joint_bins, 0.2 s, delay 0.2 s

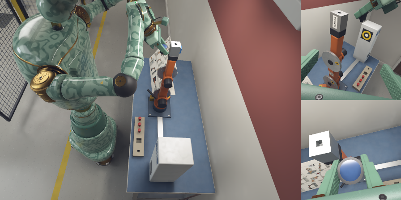R joints 105 11 -68 94 112 -136 -55, 509 -11 607, 66 -1 -75, -1 -100 0, 36. L joints 42 72 -8 127 -85 64 -33, 405 214 600, 47 -82 -34, -87 -49 -4, 110. Torso joints 446. Base. Camera 388 -676 1147, 8 56 -82, 100 0 9

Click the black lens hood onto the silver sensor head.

131 124 129 121 129 128 126 42 128 128 128 127 128 128 127 255 128 128 128 128
